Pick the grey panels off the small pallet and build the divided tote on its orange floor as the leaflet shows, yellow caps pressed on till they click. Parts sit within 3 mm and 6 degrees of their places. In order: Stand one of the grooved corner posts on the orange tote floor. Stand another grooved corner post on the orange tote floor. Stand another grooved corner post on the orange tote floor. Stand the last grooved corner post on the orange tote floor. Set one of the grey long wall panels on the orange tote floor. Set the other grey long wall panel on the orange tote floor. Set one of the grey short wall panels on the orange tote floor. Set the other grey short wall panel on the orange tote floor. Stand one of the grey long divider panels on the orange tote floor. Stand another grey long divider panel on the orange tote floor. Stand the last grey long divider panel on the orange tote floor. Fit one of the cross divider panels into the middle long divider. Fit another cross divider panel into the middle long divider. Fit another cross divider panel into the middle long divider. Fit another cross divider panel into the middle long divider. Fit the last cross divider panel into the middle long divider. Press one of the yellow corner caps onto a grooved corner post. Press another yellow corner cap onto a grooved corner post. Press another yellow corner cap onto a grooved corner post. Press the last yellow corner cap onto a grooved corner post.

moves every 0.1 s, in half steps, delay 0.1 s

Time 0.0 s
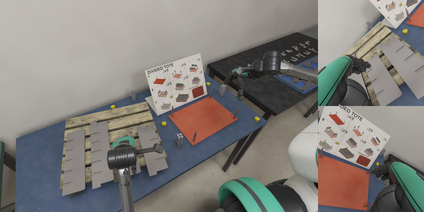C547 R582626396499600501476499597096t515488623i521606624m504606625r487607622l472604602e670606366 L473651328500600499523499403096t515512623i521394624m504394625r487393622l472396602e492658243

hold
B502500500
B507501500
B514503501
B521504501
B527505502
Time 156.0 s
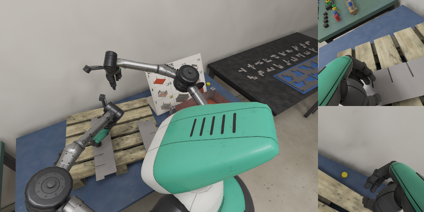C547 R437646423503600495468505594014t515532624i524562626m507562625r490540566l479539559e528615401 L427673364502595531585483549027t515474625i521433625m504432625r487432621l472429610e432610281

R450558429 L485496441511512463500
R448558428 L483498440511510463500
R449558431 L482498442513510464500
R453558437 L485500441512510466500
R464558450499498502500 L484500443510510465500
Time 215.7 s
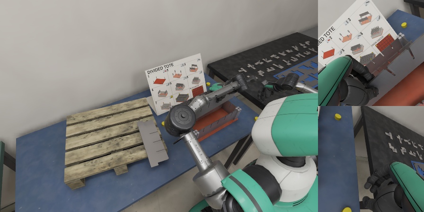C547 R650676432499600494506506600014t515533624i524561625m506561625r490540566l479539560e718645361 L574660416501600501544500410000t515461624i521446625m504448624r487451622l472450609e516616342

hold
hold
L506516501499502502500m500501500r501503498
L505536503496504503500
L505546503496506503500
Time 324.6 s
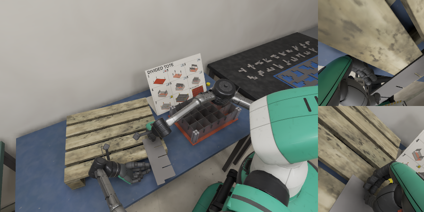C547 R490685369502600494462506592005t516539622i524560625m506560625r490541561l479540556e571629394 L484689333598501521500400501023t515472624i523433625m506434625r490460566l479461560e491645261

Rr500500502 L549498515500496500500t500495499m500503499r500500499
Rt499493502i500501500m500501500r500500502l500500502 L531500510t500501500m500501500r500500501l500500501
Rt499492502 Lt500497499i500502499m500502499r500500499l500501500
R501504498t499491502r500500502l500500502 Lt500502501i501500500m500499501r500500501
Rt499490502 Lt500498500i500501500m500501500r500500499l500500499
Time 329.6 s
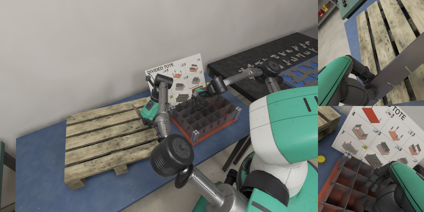C547 R551666409502600495463506593020t515529624i524564625m506564625r490540566l478539560e635626428 L488660377516599503578486561000t516461624i523447625m507449624r490457556l478458551e508608306

L508498514488494518500
hold
L499500497499500502500
hold
hold
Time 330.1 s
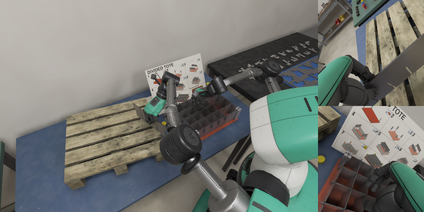C547 R551666409502600495463506593020t515529624i524564625m506564625r490540566l478539560e635626428 L489660379504600495577500564000t516461624i523447625m507449624r490457556l478458551e515608314

hold
B500499500
B498495499
B495489498
B492483497
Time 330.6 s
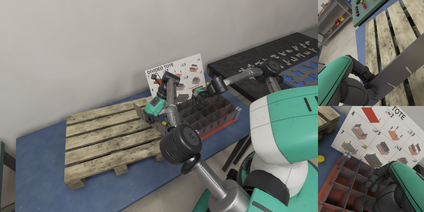C547 R552666409503600495463506593020t515529624i524564625m506564625r490540566l478539560e635626429 L489660380505600495577499564000t516461624i523447625m507449624r490457556l478458551e515608315

Lt498485494i499508496m499505497 B490477496
B487472495
B485466494
B483462493
B481458493
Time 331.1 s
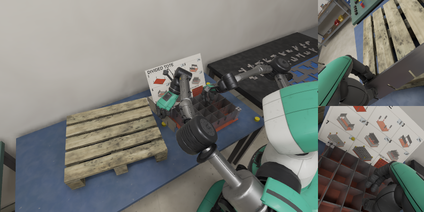C547 R567666417502600495464506593020t515529624i524564625m506564625r490540566l478539560e650626434 L505660389505600495578499562000t515460623i524447625m507447625r490457556l478458551e528608322

B479455492
L503496499 B478451491
B477449491
B476448491
B476447490
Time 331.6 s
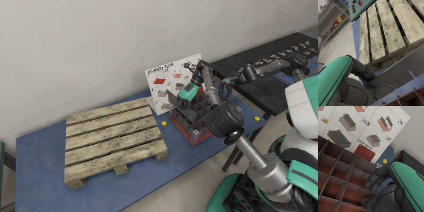C547 R595666431502600494467506594020t515529624i524564625m506564625r490540566l478539560e677626445 L532660404504600495580500560000t514460623i524447625m507447625r490457556l478458551e552608336

Lt501485495i498507498m499508497 B476447490
B476447491
B477449491
B478451491
B479454491
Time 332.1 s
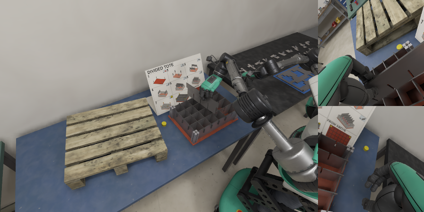C547 R626666445502600494470506595020t515529624i524564625m506564625r490540566l478539560e708626456 L562660420504600495582500557000t515460624i523447625m506448625r490457556l478458551e580608352

B481457492
B483462493
B485466494
B487471495
B490477496
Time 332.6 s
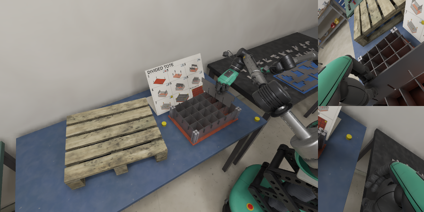C547 R650666454501600494473506596020t515529624i524564625m506564625r490540566l478539560e733626464 L585660431504600495583500555000t515460624i523447625m506448625r490457556l478458551e602608363

B492483497
B495488498
hold
hold
hold
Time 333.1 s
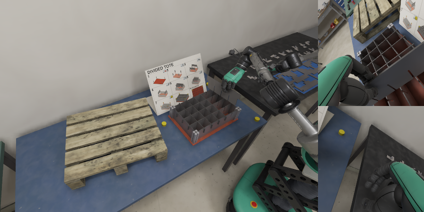C547 R658666457501600494474506596020t515529624i524564625m506564625r490540566l478539560e743626467 L592660435504600494584500554000t515460624i523447625m506448625r490457556l478458551e610608367

hold
hold
hold
hold
hold
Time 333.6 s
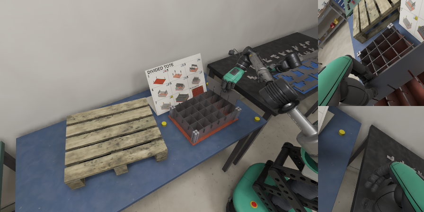C547 R657666457502600494474506596020t515529624i524564625m506564625r490540566l478539560e743626467 L592660435504600495584500554000t515460624i523447625m506448625r490457556l478458551e610608367

L503516499502504505500
L509536500500506512500
L512546500500508516500
L512542500501506514500
L507526499501504510500
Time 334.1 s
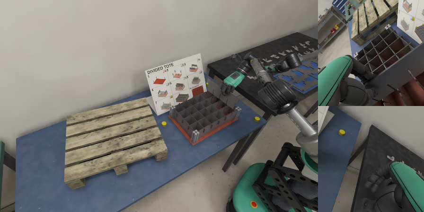C547 R657666457502600494474506596020t515529624i524564625m506564625r490540566l478539560e743626467 L593667435495600495586507551000t515460624i523447625m506448625r490457556l478458551e610609368

hold
L501500498
hold
hold
L502504501
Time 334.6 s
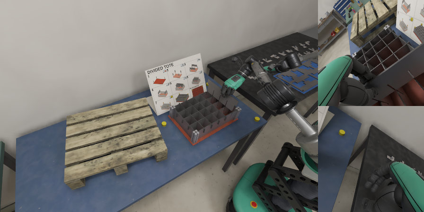C547 R657666457502600494474506596020t515529624i524564625m506564625r490540566l478539560e743626467 L593670435492600495586509550000t515460624i523447625m506448625r490457556l478458551e610609368

L502512501
L502516501
L501516498
L501510498
hold
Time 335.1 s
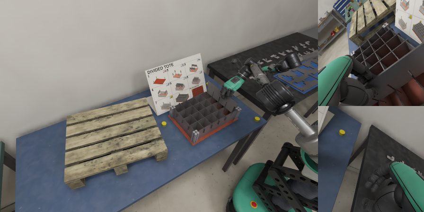C547 R657666457502600494474506596020t515529624i524564625m506564625r490540566l478539560e743626467 L594673435492600495586509550000t515460624i523447625m506448625r490457556l478458551e609611368

L500498500
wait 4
L503498499
hold
hold
hold
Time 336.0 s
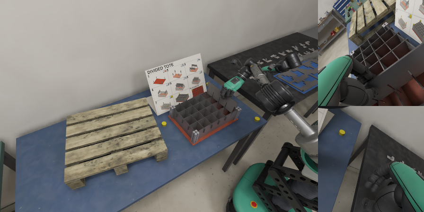C547 R657666457502600494474506596020t515529624i524564625m506564625r490540566l478539560e743626467 L594674435492600495586509550000t515460624i523447625m506448625r490457556l478458551e609611369

L500518500e503502504
L500536500
L500544500
L500538500
L501530498
